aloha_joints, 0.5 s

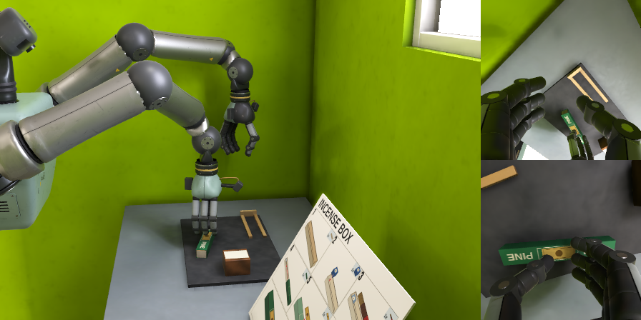R joints 118 -5 -121 85 -61 31 -76, 519 51 62, -1 -4 -100, -24 -97 4, 21, tips 0 -18 145, 23 21 147, 0 21 147, -23 21 147. L joints 131 -13 139 70 69 49 -4, 640 274 209, 0 0 -100, 70 -71 0, 40, tips 0 30 145, 23 -28 146, 0 -28 147, -23 -28 147. Torso joints 593. Base. Camera 414 -1299 637, 14 95 -28, 99 -14 0
[2.286, -0.225, 2.424, 1.224, 1.207, 0.863, -0.075, 0.32, 0.000, 0.030, 0.145, 0.023, -0.028, 0.146, 0.000, -0.028, 0.147, -0.023, -0.028, 0.147, 2.057, -0.087, -2.113, 1.488, -1.065, 0.539, -1.333, 0.17, 0.000, -0.018, 0.145, 0.023, 0.021, 0.147, 0.000, 0.021, 0.147, -0.023, 0.021, 0.147, 0.593, 0.000, 0.000, 0.000]

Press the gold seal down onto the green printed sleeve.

[2.286, -0.226, 2.423, 1.225, 1.207, 0.863, -0.076, 0.32, 0.000, 0.030, 0.145, 0.023, -0.028, 0.146, 0.000, -0.028, 0.146, -0.023, -0.028, 0.146, 2.033, -0.092, -2.123, 1.485, -1.053, 0.517, -1.329, 0.12, 0.000, -0.014, 0.143, 0.023, 0.019, 0.145, 0.000, 0.017, 0.146, -0.023, 0.018, 0.145, 0.593, 0.000, 0.000, 0.000]
